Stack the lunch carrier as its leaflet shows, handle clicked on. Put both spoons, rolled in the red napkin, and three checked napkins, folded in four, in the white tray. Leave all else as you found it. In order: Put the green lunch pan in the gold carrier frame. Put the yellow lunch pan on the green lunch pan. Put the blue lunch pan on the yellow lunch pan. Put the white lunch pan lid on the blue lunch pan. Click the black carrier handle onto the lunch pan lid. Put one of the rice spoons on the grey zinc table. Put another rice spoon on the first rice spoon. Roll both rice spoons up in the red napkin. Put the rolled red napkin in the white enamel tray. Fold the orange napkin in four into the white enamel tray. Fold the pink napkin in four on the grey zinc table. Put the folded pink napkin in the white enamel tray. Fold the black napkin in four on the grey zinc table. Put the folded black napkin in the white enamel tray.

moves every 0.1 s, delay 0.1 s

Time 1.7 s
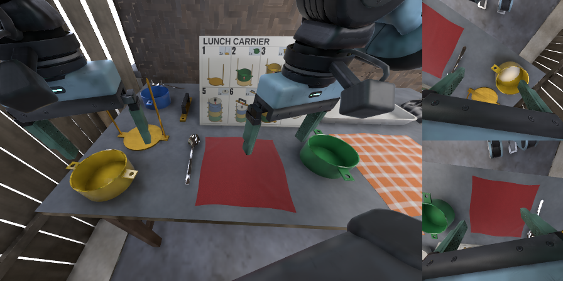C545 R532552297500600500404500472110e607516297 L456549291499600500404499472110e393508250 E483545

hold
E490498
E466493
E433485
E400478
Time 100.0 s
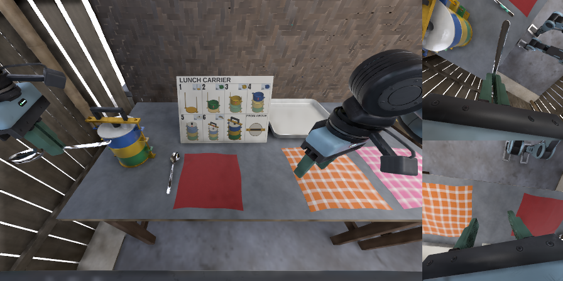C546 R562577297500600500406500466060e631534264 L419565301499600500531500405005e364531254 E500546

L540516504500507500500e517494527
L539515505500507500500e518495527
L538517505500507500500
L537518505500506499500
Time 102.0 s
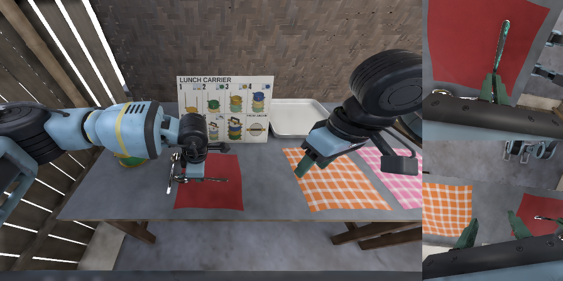C546 R562577297500600500406500466060e631534264 L493616310499600500499500400005e419548298 E500546

L514518501500500499500
L509514501
L504510500
L501508500
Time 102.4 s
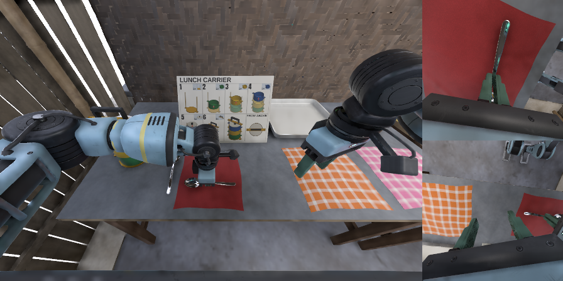C546 R562577297500600500406500466060e631534264 L498623311500600500499500400005e424552298 E500546

L500506500
L500505500
hold
hold
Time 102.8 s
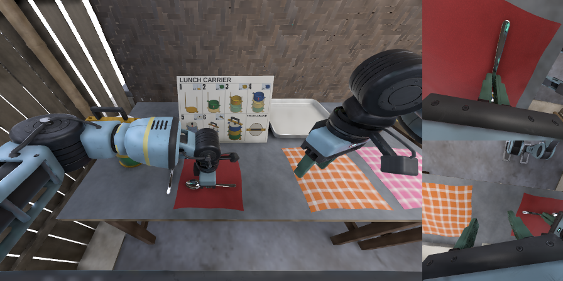C546 R562577297500600500406500466060e631534264 L498626311500600500499500400005e424554298 E500546

hold
L500500500500500500518
hold
hold
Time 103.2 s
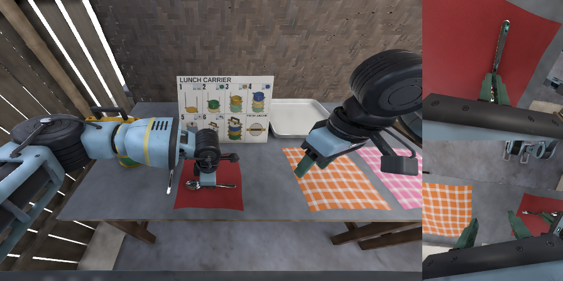C546 R562577297500600500406500466060e631534264 L498626311500600500499500400021e424554298 E500546

hold
L499494500
L499483499
L500474500500500500504
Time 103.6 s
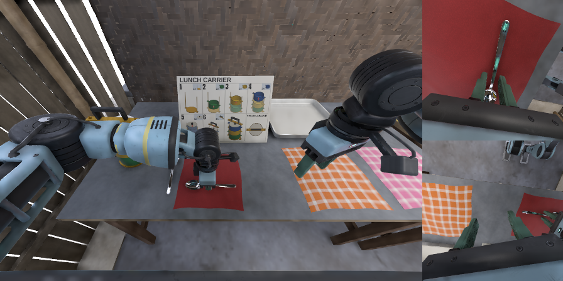C546 R562577297500600500406500466060e631534264 L498623310500600500499500400023e423552298 E500546

L500471500
L500478500e498485500
L500490500
hold
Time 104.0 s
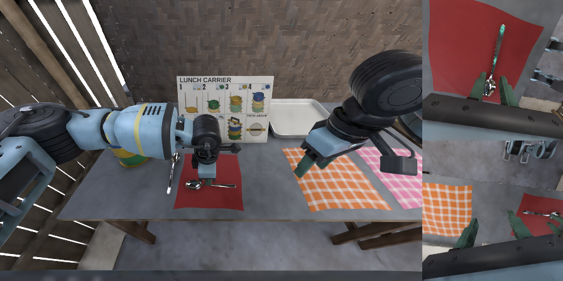C546 R562578297500600500406500466060e631534264 L498614311500600500499500400027e423547299 E500546

hold
hold
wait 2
L494497503500506500500
L488494506500513500500
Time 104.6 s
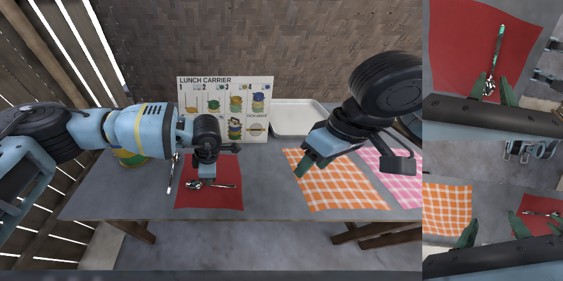C546 R562578297500600500406500466060e631534264 L497614311500600500496500400027e422547298 E500546

L485493508500515500500
L486493507500515500500
L486493507500515500500
L486493507500515500500
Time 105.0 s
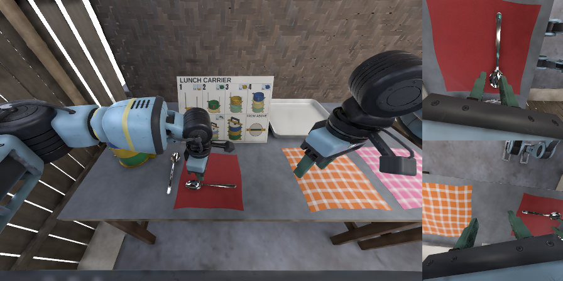C546 R562578297500600500406500466060e631534264 L491611314500600500473500404027e416545297 E500546

L486494507500515500500
L485494507500515500500
L485493507500515500500
L486493507500515500503
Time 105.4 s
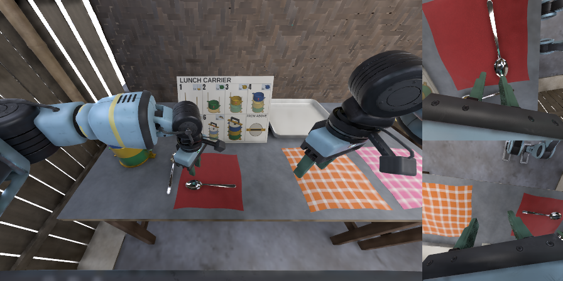C546 R562578297500600500406500466060e631534264 L485608317500600500452500412027e411544296 E500546

L486493507500515500500
L486494507501515500500
L486495507501514500500
L486497507500515500500
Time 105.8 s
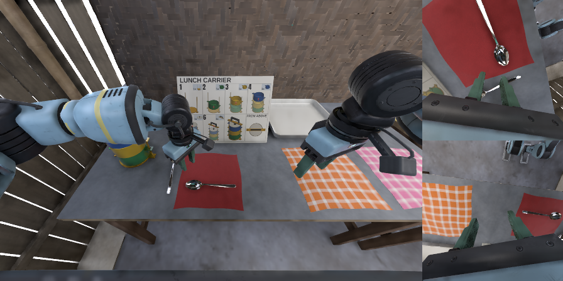C546 R562578297500600500406500466060e631534264 L479605320500600500434500425030e406543294 E500546

L487500507500516500500
L488503507500516501500e493498497
L488506507500517501500
L489507506500517500500
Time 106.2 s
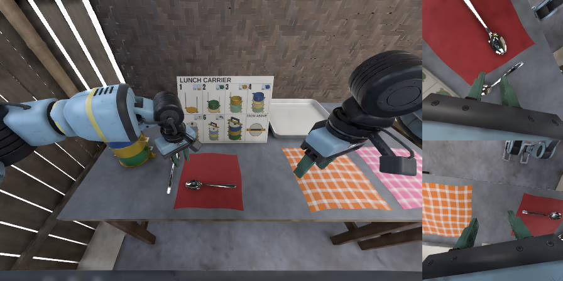C546 R562578297500600500406500466060e631534264 L473606323500600500418500443030e403542293 E500546

L488508506500517500500
L488508506500517500500
L488508506500517500500
L488508506500517500500
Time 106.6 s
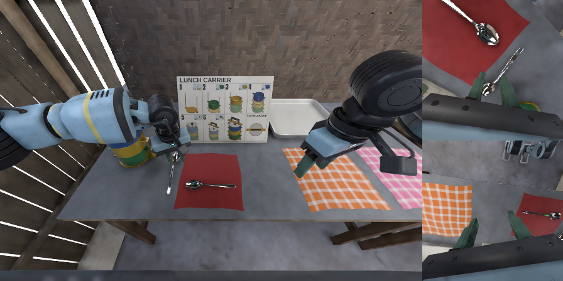C546 R562577297500600500406500466060e631534264 L469610326500600499406500466030e400544291 E500546

L488508507501517500500
L489508507501517500500
L489508506500517500500
L489507506500515500500
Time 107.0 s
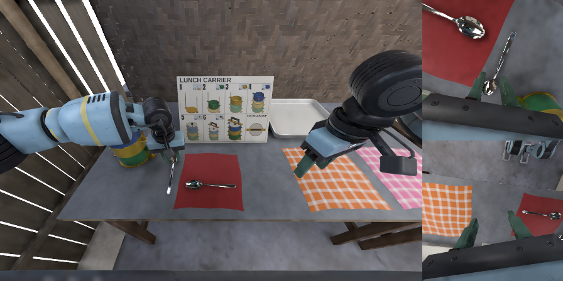C546 R562577297500600500406500466060e631534264 L464613329500600500400500491030e398546290 E500546

L493504504500510500500
hold
hold
hold
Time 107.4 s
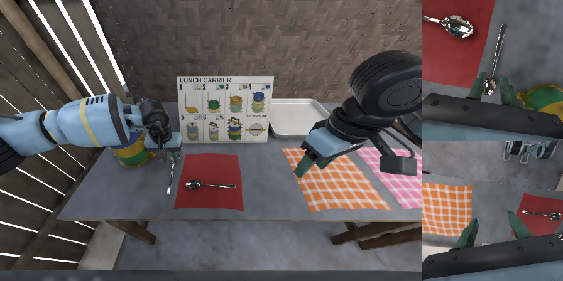C546 R562577297500600500406500466060e631534264 L462614330500600500400500500030e397547289 E500546

L500515498501499500495
L499529497e502510501
L498527498e502509501
L499514500e502506501
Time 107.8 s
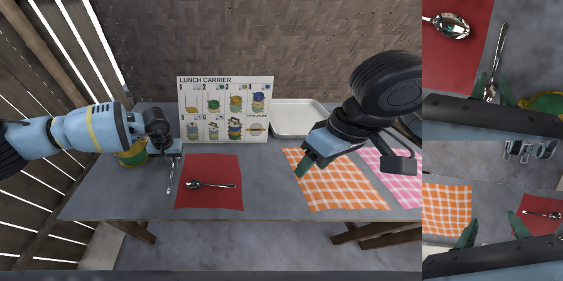C546 R562577297500600500406500466060e631534264 L462622329500600500400500499025e397550289 E500546

L500509500
L500509500
L500506500500500501500
hold
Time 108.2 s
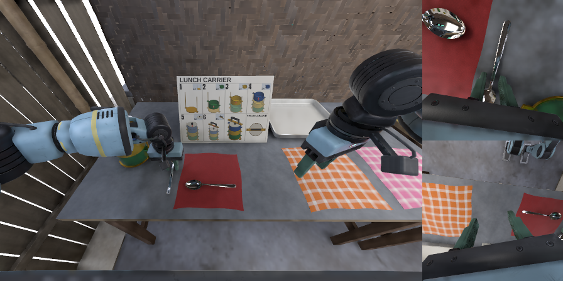C546 R562577297500600500406500466060e631534264 L461626329500600500400500499025e398551289 E500546

L500499500500500500500
L500499500500500500474
hold
hold
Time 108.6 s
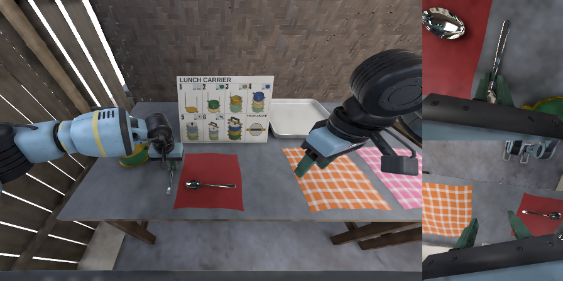C546 R562577297500600500406500466060e631534264 L462625329499600500400499499006e398551290 E500546

hold
hold
hold
L503491499
L506482498500499500500
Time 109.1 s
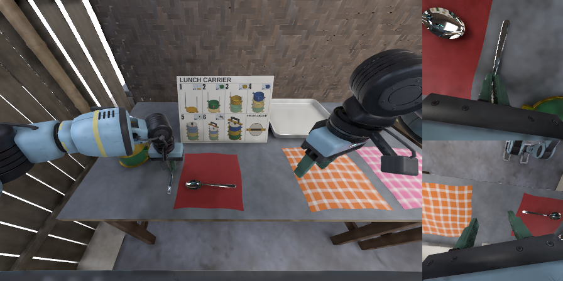C546 R562577297500600500406500466060e631534264 L462624328499600500400499499005e398551290 E500546

L509481496500493500500
L510486495500487500500
L511491495500484499500
L512494495500484499500
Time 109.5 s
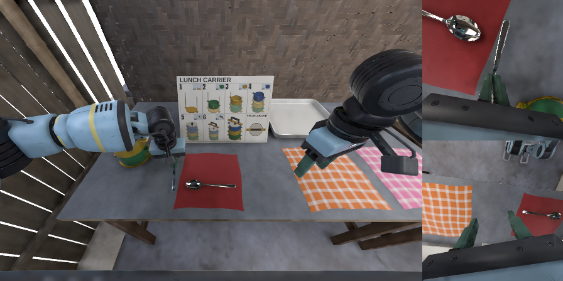C546 R562577297500600500406500466060e631534264 L466618327500600501401500483005e399548291 E500546

L512496494500484500500
L512496494500484500500
L512495494500484500500
L512495494499484500500
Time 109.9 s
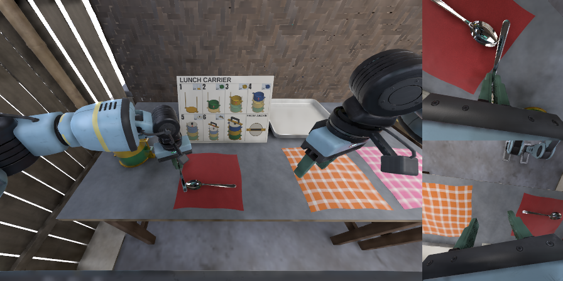C546 R562577297500600500406500466060e631534264 L470616325500600501407500463005e401548292 E500546

L512495495499484500500
L512495495500484500500
L513495495500484500500
L512496495500484500500
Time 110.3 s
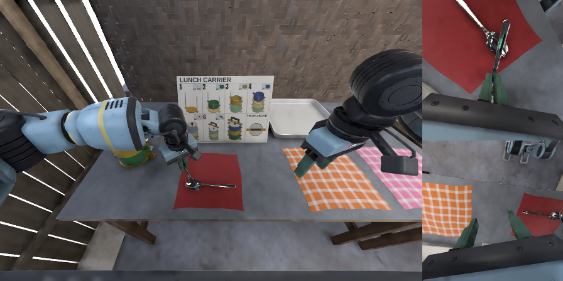C546 R562577297500600500406500466060e631534264 L476614322499600500421500439005e406547294 E500546

L512496494500484500500e508496503
L512497494500484499500e508496503
L512498494500484499500
L512500493500484500500
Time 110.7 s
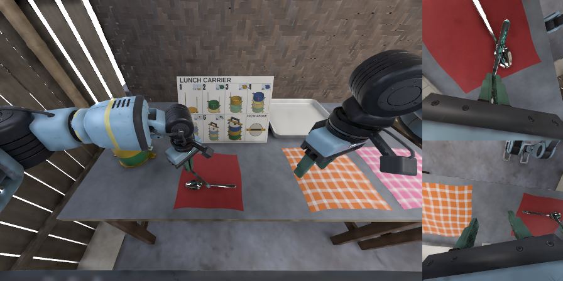C546 R562577297500600500406500466060e631534264 L481613320500600500438500422005e409547295 E500546

L513501493500484500500
L513502493500484500500
L513502493500484500500
L513502494500484500500
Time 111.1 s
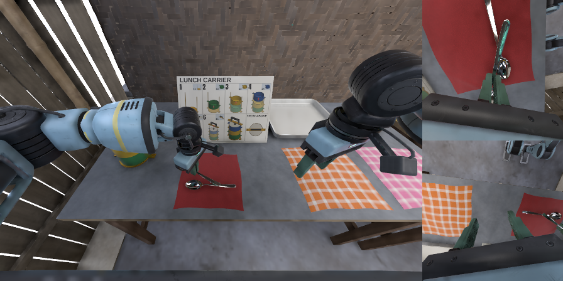C546 R562577297500600500406500466060e631534264 L486613317500600500456500410005e412547296 E500546

L512502494500484500500
L512502493500485500500
L512502492500485500500
L513502493500484500500
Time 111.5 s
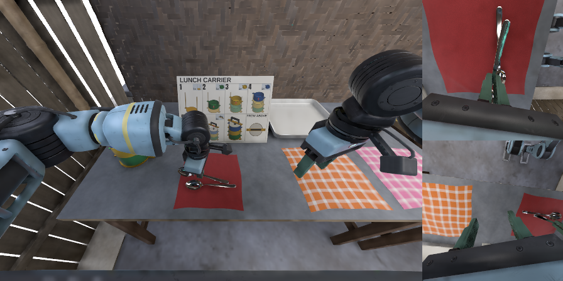C546 R562577297500600500406500466060e631534264 L492614314500600500481500402005e418549297 E500546

L512504494500484500500
L511507495500485500500
L510513496500491500500
L508516497
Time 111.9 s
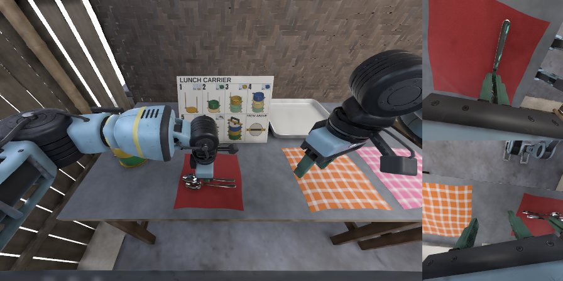C546 R562577297500600500406500466060e631534264 L497618311499600500501500400005e422551298 E500546

L505512498
hold
hold
hold
L500501500
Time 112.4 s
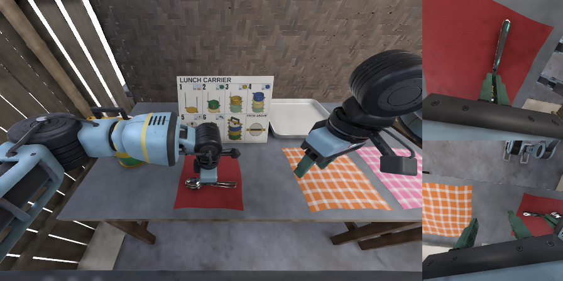C546 R562577297500600500406500466060e631534264 L498621311500600500501500400005e424553298 E500546

L500504500500499500500
L499505500
L499505500
L499505500
